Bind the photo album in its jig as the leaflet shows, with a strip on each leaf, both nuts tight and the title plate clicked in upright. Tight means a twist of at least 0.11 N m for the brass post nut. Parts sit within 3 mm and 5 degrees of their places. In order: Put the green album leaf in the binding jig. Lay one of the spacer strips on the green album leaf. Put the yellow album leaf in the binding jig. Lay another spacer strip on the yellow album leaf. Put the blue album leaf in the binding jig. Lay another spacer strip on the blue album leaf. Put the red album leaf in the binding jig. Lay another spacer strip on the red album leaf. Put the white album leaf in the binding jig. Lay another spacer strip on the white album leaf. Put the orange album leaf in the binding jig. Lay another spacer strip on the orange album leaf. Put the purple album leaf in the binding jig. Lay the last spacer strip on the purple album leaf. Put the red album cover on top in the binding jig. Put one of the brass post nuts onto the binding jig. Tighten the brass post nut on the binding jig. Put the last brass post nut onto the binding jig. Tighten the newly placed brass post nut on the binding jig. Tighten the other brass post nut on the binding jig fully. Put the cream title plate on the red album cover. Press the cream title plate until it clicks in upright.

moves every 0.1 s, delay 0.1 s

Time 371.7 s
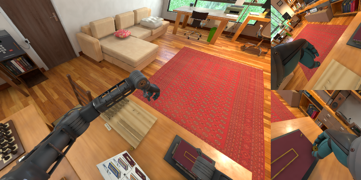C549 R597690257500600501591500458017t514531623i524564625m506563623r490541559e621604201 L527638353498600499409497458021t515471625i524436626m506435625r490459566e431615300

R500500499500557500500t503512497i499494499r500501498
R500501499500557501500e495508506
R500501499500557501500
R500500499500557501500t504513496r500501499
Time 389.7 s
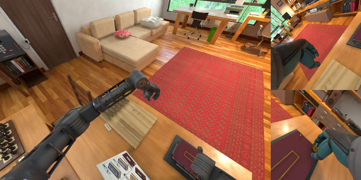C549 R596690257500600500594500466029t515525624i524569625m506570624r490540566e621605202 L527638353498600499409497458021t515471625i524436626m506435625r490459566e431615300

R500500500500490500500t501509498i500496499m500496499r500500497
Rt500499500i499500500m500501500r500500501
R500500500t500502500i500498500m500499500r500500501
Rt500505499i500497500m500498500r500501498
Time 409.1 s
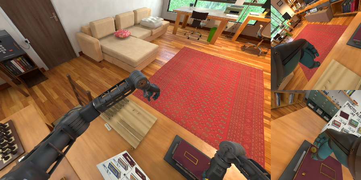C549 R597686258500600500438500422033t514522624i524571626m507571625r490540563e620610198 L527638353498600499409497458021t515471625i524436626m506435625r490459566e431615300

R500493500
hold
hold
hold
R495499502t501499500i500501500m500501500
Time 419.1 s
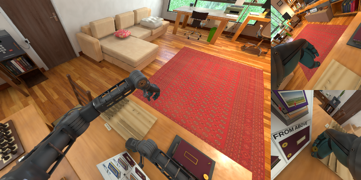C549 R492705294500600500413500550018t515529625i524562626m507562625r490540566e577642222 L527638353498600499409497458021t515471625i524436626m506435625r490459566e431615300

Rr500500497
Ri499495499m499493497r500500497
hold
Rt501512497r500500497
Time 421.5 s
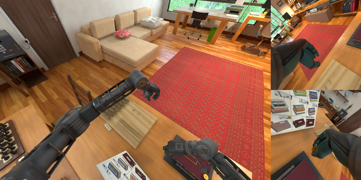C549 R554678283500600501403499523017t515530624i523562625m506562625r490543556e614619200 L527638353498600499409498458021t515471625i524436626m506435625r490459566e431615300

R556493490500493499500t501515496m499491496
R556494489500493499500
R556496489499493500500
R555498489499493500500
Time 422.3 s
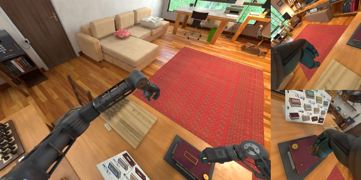C549 R599675274499600501400499503017t515530625i523562625m505562625r490543556e621609191 L527638353498600499409498458021t515471625i524436626m506435625r490459566e431615300

R519511496500498500500
R508510498500499500500
R502507500
hold
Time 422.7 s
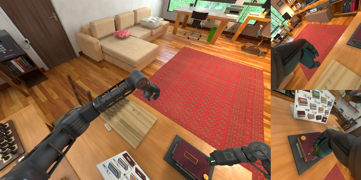C549 R609679273499600501400499499017t515530625i523562625m505562625r490543556e621609192 L527638353498600499409497458021t515471625i524436626m506435625r490459566e431615300

R500501500500500499500
hold
hold
Re502496501
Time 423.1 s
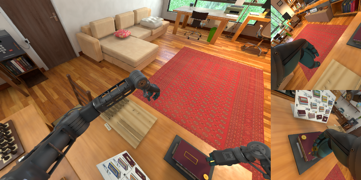C549 R609680273500600501400500499017t515530625i523562625m505562625r490543556e620610193 L527638353498600499409497458021t515471625i524436626m506435625r490459566e431615300

Re504491502
Re505487503
Re504487503
Re504487504
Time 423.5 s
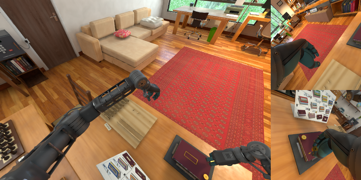C549 R609680273500600501400500499017t515530625i523562625m505562625r490543556e622606193 L527638353498600499409497458021t515471625i524436626m506435625r490459566e431614300

Re504487504
hold
R500499500
hold
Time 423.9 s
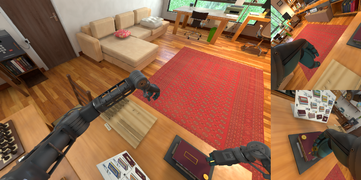C549 R609680273500600501400500499017t515530625i523562625m505562625r490543556e623602195 L527638353498600499409497458021t515471625i524436626m506435625r490459566e431615300

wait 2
R502503500500500501500
R503506499501500501500t500514496m500490496
R504510498501500501500
R505512497501500501500
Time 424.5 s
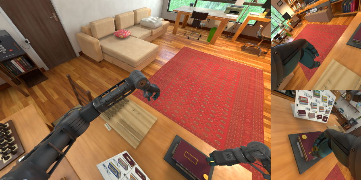C549 R609681273499600501400499499017t515530625i523562625m505562625r490543556e623602195 L527638353498600499409497458021t515471625i524436626m506435625r490459566e431615300

R503511498
R501507500500500501500
hold
R500501500
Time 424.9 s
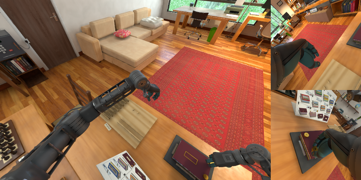C549 R610685272498600502400498499017t515530625i523562625m506562625r490543556e622604195 L527638353498600499409497458021t515471625i524436626m506435625r490459566e431615300

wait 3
R500500500
R500501500501500500500
R500502500
R500503500501500500500
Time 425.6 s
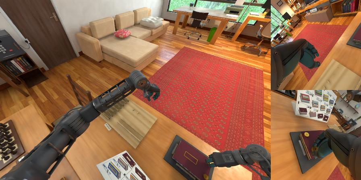C549 R610686272497600502400497499017t515530625i523562625m506562625r490543556e622604195 L527638353498600499409497458021t515471625i524436626m506435625r490459566e431615300

R500504500
R500504500
R500505500
R500500500
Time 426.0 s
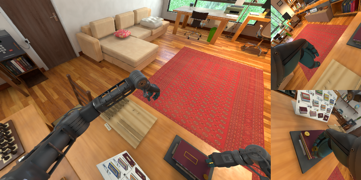C549 R610687272497600503400497499017t515530625i523562625m506561625r490543556e622605195 L527638353498600499409497458021t515471625i524436626m506435625r490459566e431615300

hold
hold
hold
hold
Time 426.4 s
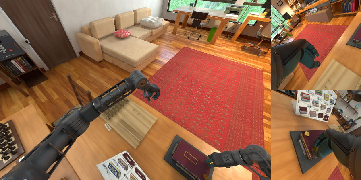C549 R610687272497600503400497499017t515530625i523562625m506561625r490543556e622605195 L527638353498600499409497458021t515471625i524436626m506435625r490459566e431615300

hold
R500499500
R500497500t499510497i500497499m500494497
R500497500
R500497500
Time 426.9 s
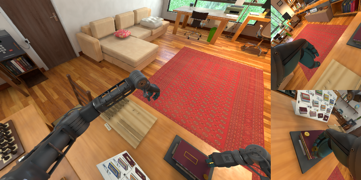C549 R610686272497600503400497499017t514530625i524562625m506562625r490543556e622605195 L527638353498600499409497458021t515471625i524436626m506435625r490459566e431615300

hold
hold
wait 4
R499501500
R499502501
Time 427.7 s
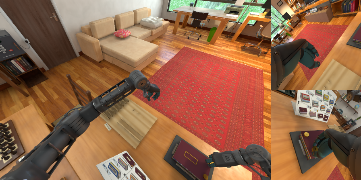C549 R610686272497600503400497499017t514530624i524562625m506562625r490543556e622604195 L527638353498600499409497458021t515471625i524436626m506435625r490459566e431615300

R499502501499500500500
R499503501
R499504500
R500505500
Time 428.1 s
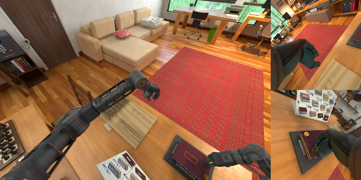C549 R610687272497600502400497499017t514530624i524562625m506562625r490543556e622605196 L527638353498600499409497458021t515471625i524436626m506435625r490459566e431615300

R500505500
R500505500
R500504500
hold
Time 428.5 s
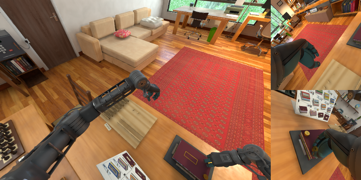C549 R610689272497600502400497499017t514530624i524562625m506562625r490543556e621606196 L527638353498600499409497458021t515471625i524436626m506435625r490459566e431615300

Rt501510497m500492497
R501500499
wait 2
R501501499500522500500
R501501499499545500500
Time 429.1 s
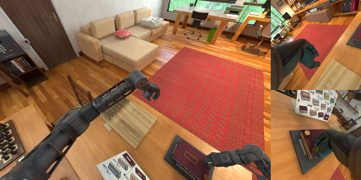C549 R610690273497600502400497501017t514530624i524562625m506562625r490543556e621606197 L527638353498600499409497458021t515471625i524436626m506435625r490459566e431615300

R501500498499556501500t502512497i498495499m500491496
R502500499500555502500t502513497i498494499m500490496
R502500499500546501500m500489496
R502500499500535501500i499493498
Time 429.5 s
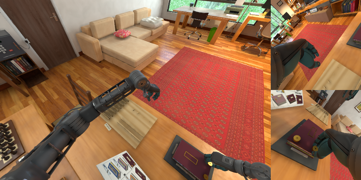C549 R610690272498600502429497570017t515531624i523563625m506563625r490543556e624600181 L527638353498600499409497458021t515471625i524436626m506435625r490459566e431615300

R501500499500529501500e503485489
R501500499500527500500
R502500499500518500500
R501500499
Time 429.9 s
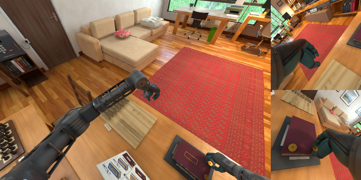C549 R610689272498600502463497593017t515531624i524563625m507562625r490543556e626594175 L527638353498600499409497458021t515471625i524436626m506435625r490459566e431615300

hold
hold
R501499500499499499500t500510497i499494498m499492496
R501499500498497498500t500504499i500498499m500497498
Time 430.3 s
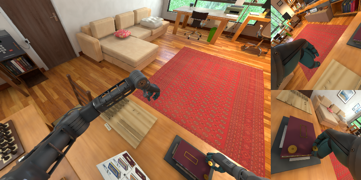C549 R610689272498600502465497594017t515531624i524563625m507562625r490543556e626594175 L527638353498600499409497458021t515471625i524436626m506435625r490459566e431615300

R501499500498488498500t500499500i500501500m500501500
R501499500499478498500t500497500i500503500m500503500
R500499500500473499500t500495500i500504500m500505500e498511509
R499500500500468500500t500493500i499506500m500508500r500498504
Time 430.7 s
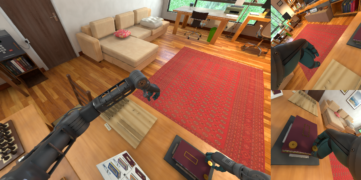C549 R610689272500600500446500584022t515529624i524566626m507565625r490543556e626595177 L527638353498600499409497458021t515471625i524436626m506435625r490459566e431614300

R499501499500458501500t500495500m500505500r500497506
R499500501500450500500i500502500r500498508
R499499502500446500500
R499499501499445500500r500500504
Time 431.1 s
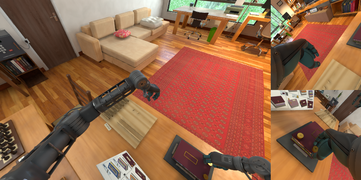C549 R610689272500600501407500537032t515523624i524571626m507571625r490540563e624602186 L527638353498600499409497458021t515471625i524436626m506435625r490459566e431615300

R500500501499445499500
R500500501499446499500
R500500500499446499500r500500501
R500499500500445499500e489497537
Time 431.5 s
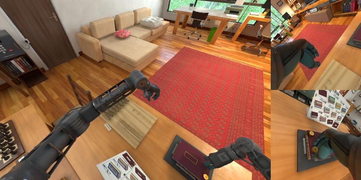C549 R609689272499600501408499460033t515523624i524571625m507571625r490540565e619607204 L527638353498600499409497458021t515471625i524436626m506435625r490459566e431615300

R500499501500445498500
R501499501500445498500
R501500500499445498500
R501500500500445498500
